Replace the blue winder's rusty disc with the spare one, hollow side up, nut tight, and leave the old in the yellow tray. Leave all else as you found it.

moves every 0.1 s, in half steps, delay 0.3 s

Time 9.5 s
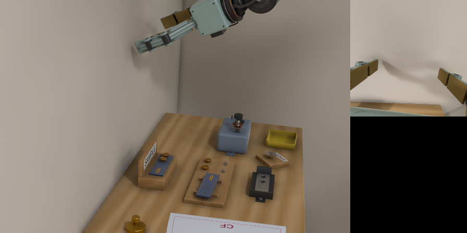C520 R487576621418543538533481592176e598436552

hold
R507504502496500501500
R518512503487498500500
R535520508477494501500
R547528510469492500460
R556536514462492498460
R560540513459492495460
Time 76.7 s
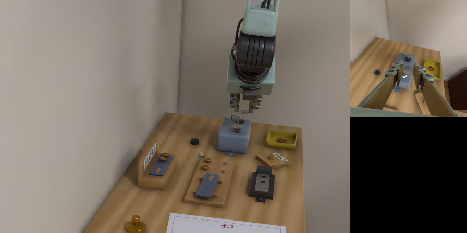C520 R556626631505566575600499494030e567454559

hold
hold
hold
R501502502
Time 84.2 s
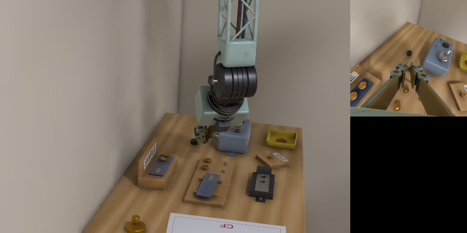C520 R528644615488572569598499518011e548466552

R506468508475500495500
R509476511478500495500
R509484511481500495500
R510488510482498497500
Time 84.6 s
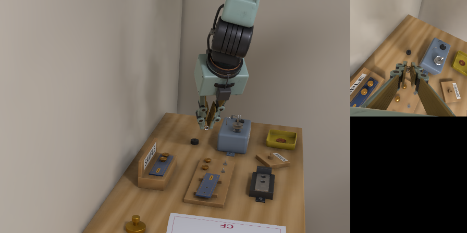C520 R529633615491585553598498520011e569450552

R509490511485498497500
R509492511486500499500
R509496511486500499500
R512496511486500496500
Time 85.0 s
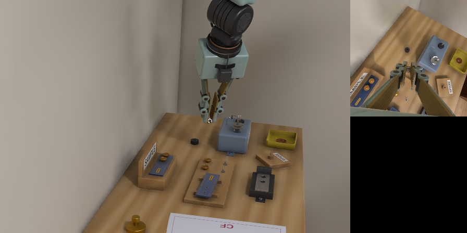C520 R531629617494592540598498520011e579445555

R513496513486498496500
R514496514483498496500
R517496517481500495500
R517498520478500495500
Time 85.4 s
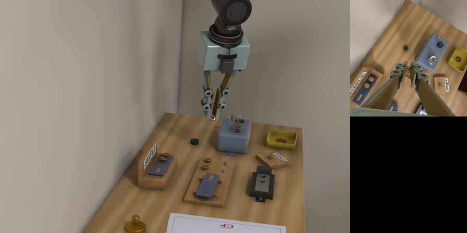C520 R533628619495595531598498520011e583444558

R521500522475498495500
R527498527469498494500
R528496531464498494500
R528496531460498492500
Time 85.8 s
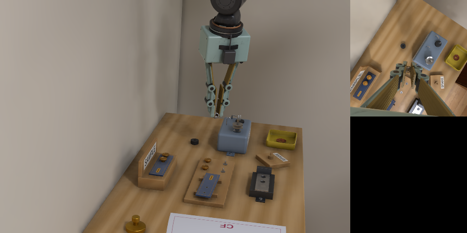C520 R536627623498598518598498521011e586445564

R526498528458498490500
R523498525460498489500
R524498526461498491500
R526498525461498491500
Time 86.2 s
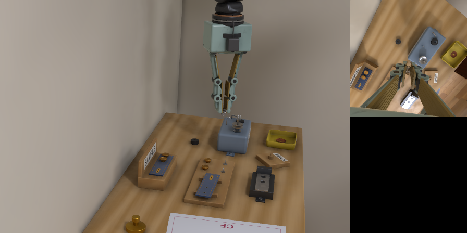C520 R542626629503600493597499523011e589451578

R526500525460500489500
R525502524460500489500
R523504522461498491500
R521508516467498491500
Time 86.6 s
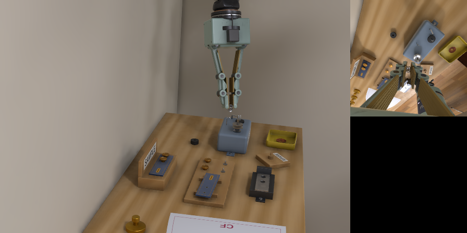C520 R547625634509594466597500525011e588462595

R515516511475498492500
R511524507485498494500
R508528506
R505518503
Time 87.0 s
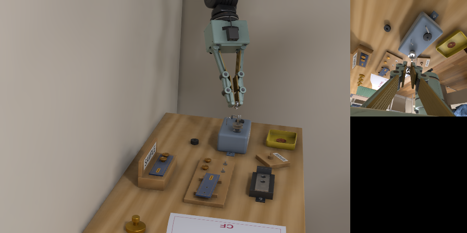C520 R551625639514581443597501525011e585478612

R503506500
hold
hold
R500502500
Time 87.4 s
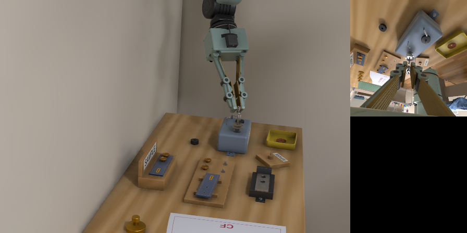C520 R553630640517576437597501526011e584486618

hold
R500504500
R500506500
R500510500
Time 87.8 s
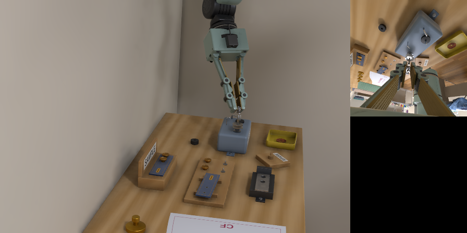C520 R553630640517576438597500526011e584486618

R500512500
R500510500
R500510500
R500510500
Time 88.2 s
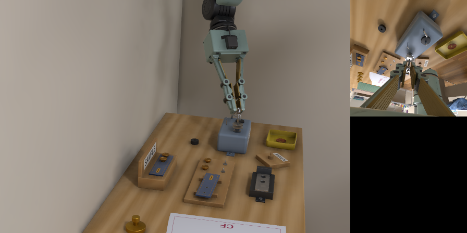C520 R553631640517576438596500526011e583486618

R500510500
R500510500
R500510500
R500512500
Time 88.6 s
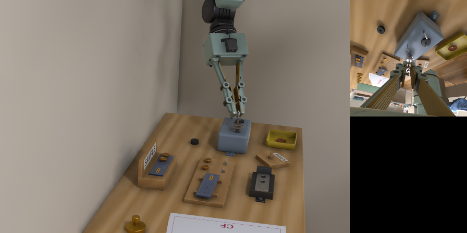C520 R553633640517576438596500526011e583488619

R500510500
R500510500
hold
hold
